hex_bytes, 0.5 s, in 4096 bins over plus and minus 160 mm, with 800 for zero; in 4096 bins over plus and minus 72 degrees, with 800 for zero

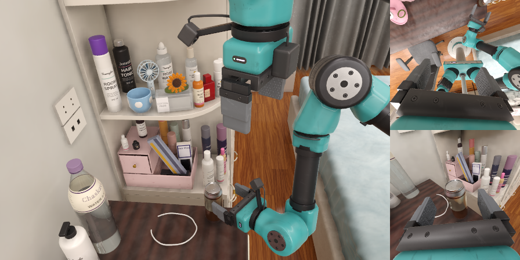R 50 664 561, -68 12 72, 73 0 68, 88. L 72 225 363, 0 100 0, 61 0 79, 94. Camera 1575, -4 59 81, 100 7 0

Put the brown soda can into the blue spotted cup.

7C380FAC27FA80180120B7FF7FF800800800800000
